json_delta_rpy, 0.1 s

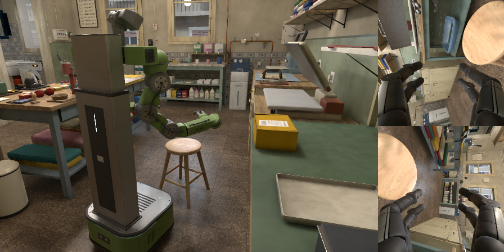R 530 -185 700, 56 80 -24, 14 20 97, 71, tips 18 -44 146, 18 44 146, -18 44 147, -18 -44 147. L 534 185 701, 56 -79 -25, -14 20 -97, 73, tips 18 44 147, 18 -44 147, -18 -44 147, -18 44 147. Base. Camera -892 -990 1218, 80 50 -33, 52 -85 0

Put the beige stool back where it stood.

{"right": {"position": {"x": -0.6, "y": 0.7, "z": -8.5}}, "left": {"position": {"x": -0.5, "y": -0.6, "z": -8.4}}}
